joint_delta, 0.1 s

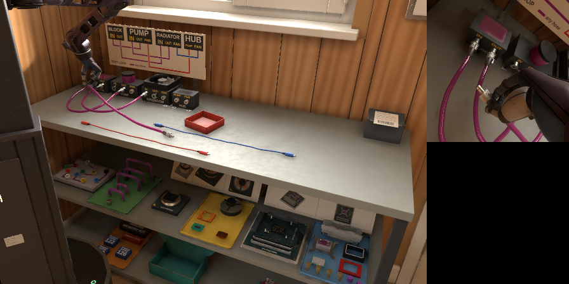R joints 81 66 -121 105 -121 60 -60, 397 -326 83, -16 36 -92, 37 -84 -39, 7, tips 17 31 104, 19 52 106, 5 49 105, -8 36 47, -18 35 42. Torso joints 733. Base. Camera -1105 -160 592, 79 -39 -48, -44 -90 2

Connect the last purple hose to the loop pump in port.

R490497512507500539603493t502539475i497477489m499481489r500500500l500500500 B500500500
